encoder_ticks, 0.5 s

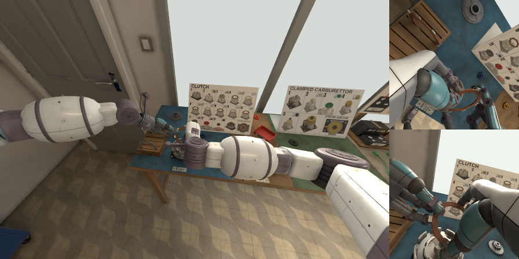R joints 80 29 -87 124 0 -87 107, 625 101 133, 39 31 -87, 92 -17 35, 70, tips 21 -4 154, 21 118 155, 9 54 80. L joints 99 67 -96 118 85 -43 122, 628 154 153, 0 -91 -42, -44 -38 81, 0, tips 22 -47 153, 32 -66 154, 6 -67 154. Torso joints 497. Base. Head 6 46. Camera 185 9 645, 69 8 -72, 11 -99 0
2954,2376,1054,3460,2045,1059,3264,70,21,-4,154,21,118,155,9,54,80,3172,2807,957,3390,3015,1554,3437,0,22,-47,153,32,-66,154,6,-67,154,497,0,0,2048,2119,2569

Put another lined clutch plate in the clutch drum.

2954,2376,1054,3460,2045,1058,3265,56,22,10,155,22,105,157,9,56,78,3171,2807,957,3391,3014,1555,3439,17,22,-39,153,31,-77,154,6,-76,154,497,0,0,2048,2118,2569
